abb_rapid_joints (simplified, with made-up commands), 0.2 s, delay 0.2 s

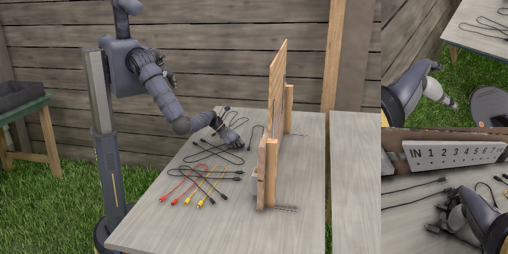R joints 15 40 -46 97 -7 -81 139, 516 -323 0, 48 9 -87, 15 -99 -2, 13, tips 17 27 107, 17 67 108, 6 44 74, -10 40 66, -22 40 60. L joints 21 92 -39 125 78 -50 50, 390 331 192, -27 -33 -90, -95 -9 31, 96, tips 15 12 123, 21 -106 124, 4 -106 125, -13 -107 122, -28 -104 102. Torso joints 782. Base. Camera -420 -1781 828, 38 84 -38, 90 -43 -5
T_ROB_R: MoveAbsJ [15.3,39.7,-46.4,97.2,-6.8,-81.3,139.5], v10, fine, tool0;
T_ROB_R: g_MoveTo 13.3;
T_ROB_R: Set_thumb [17.0,27.2,106.8];
T_ROB_R: Set_index [17.2,67.4,107.6];
T_ROB_R: Set_middle [6.0,43.7,74.5];
T_ROB_R: Set_ring [-10.1,40.3,65.9];
T_ROB_R: Set_little [-21.5,39.6,59.5];
T_ROB_L: MoveAbsJ [21.1,91.6,-39.5,124.6,78.4,-49.5,49.7], v10, fine, tool0;
T_ROB_L: g_MoveTo 96.0;
T_ROB_L: Set_thumb [15.0,12.0,123.1];
T_ROB_L: Set_index [21.1,-105.7,124.2];
T_ROB_L: Set_middle [4.0,-106.2,125.3];
T_ROB_L: Set_ring [-12.5,-106.9,121.5];
T_ROB_L: Set_little [-28.2,-104.4,102.2];
Set_torso [782.1];
Set_base [0.0,0.0,0.0];

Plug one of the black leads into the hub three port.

T_ROB_R: MoveAbsJ [15.0,39.2,-46.5,95.9,-7.4,-80.1,139.9], v30, fine, tool0;
T_ROB_R: g_MoveTo 13.2;
T_ROB_R: Set_thumb [17.0,27.1,106.8];
T_ROB_R: Set_index [17.0,67.5,107.7];
T_ROB_R: Set_middle [6.0,43.7,74.6];
T_ROB_R: Set_ring [-9.5,39.9,66.1];
T_ROB_R: Set_little [-21.3,39.5,59.6];
T_ROB_L: MoveAbsJ [21.1,91.3,-39.3,124.5,78.3,-49.9,49.8], v10, fine, tool0;
Set_base [-0.1,0.0,0.0];
